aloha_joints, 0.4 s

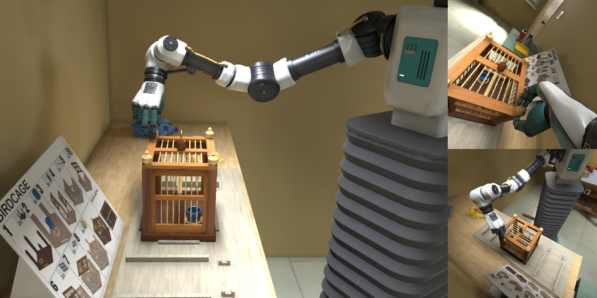R joints 44 41 64 64 -94 -57, 531 -479 243, 0 -1 -100, 68 73 -1, 29, tips 15 25 124, 24 69 125, 6 69 125, -10 40 66, -21 39 60. Torso joints 446. Base. Camera 1028 574 621, -54 -77 -34, -83 56 5
[0.765, 0.721, 1.118, 1.111, -1.646, -1.003, 0.31, 0.015, 0.025, 0.124, 0.024, 0.069, 0.125, 0.006, 0.069, 0.125, -0.010, 0.040, 0.066, -0.021, 0.039, 0.060, 0.446, 0.000, 0.000, 0.000]

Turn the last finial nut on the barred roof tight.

[0.864, 0.693, 0.978, 1.090, -1.731, -1.184, 0.30, 0.015, 0.025, 0.124, 0.024, 0.068, 0.125, 0.006, 0.069, 0.125, -0.010, 0.040, 0.066, -0.021, 0.039, 0.060, 0.446, 0.000, 0.000, 0.000]
